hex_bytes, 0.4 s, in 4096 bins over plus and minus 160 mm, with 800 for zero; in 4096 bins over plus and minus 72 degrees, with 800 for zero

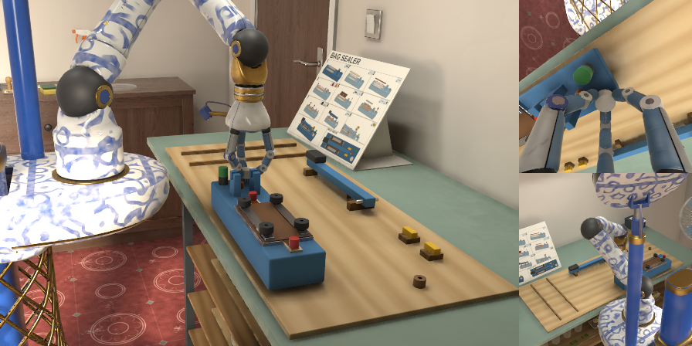R -20 373 1119, -2 100 1, 66 0 75, 24, tips 0 -20 146, 17 10 146, -17 10 146. Base. Camera 470, 1 32 95, 100 -2 0

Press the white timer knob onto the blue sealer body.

8057FA820800800800EF9800800800800800800800800800800800800
